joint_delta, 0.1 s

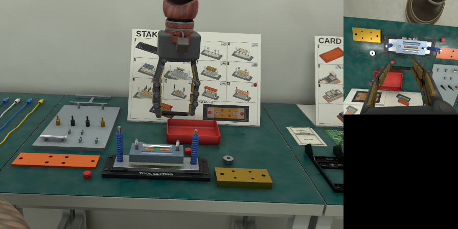R joints 15 26 30 77 0 47 -35, 647 -167 942, -1 0 -100, -34 94 1, 69. Torso joints 258. Camera -103 -321 1246, 90 20 -39, 23 -97 4

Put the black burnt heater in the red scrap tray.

R499581469415502528505496
